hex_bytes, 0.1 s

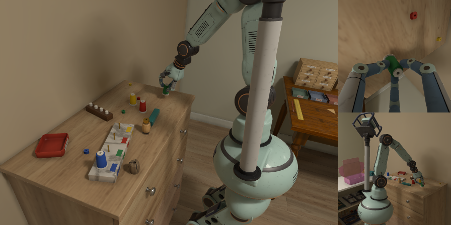R 18 490 1051, -32 89 31, -24 -40 89, 24, tips 0 -20 146, 18 10 145, -17 10 146. Base. Camera 563, 3 52 85, 100 -6 0

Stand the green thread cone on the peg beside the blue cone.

8DA74B7B482984F760EF380080C7FA800800800800800800800800800
